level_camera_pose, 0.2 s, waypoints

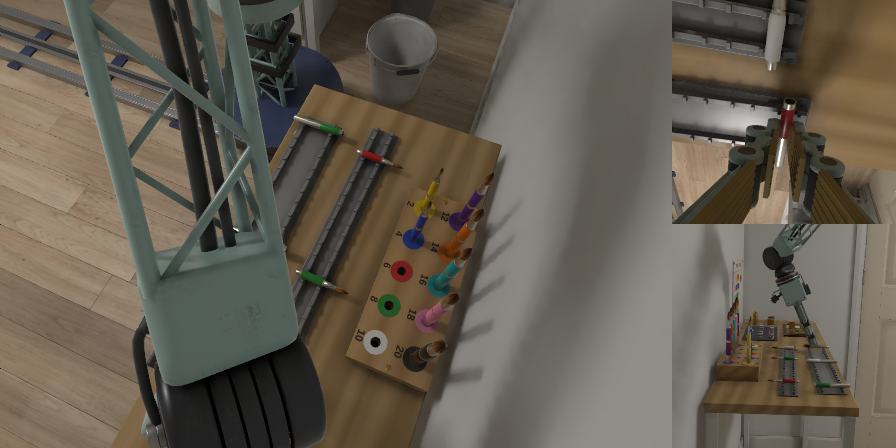R -192 581 49, -38 91 15, -38 0 -93, 10. Camera 1427, -1 92 39, 100 1 0
R452645262462591515462500407010

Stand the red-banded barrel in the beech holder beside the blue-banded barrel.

R454640265473596511462500407000
